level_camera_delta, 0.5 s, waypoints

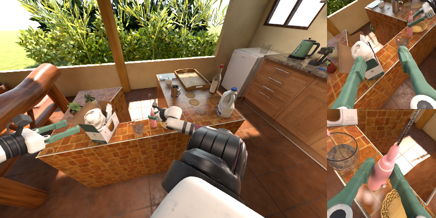R -76 523 520, -65 57 50, 61 -1 79, 27. L -374 339 272, 35 42 83, 92 0 -39, 62. Camera 660, 0 67 74, 100 0 0

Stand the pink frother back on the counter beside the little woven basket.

R502519499500500500473 L500500500500500501500
